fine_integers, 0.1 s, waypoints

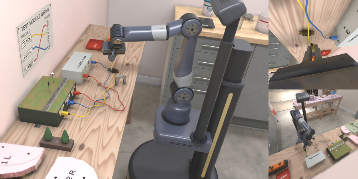R 456 -51 91, 19 -54 -82, 94 34 -1, 12. Base. Camera 225 1281 771, 6 -84 -54, -99 -13 10
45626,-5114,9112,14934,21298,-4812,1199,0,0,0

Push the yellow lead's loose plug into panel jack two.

47908,-3299,9612,11358,23109,-3591,0,15,0,-1
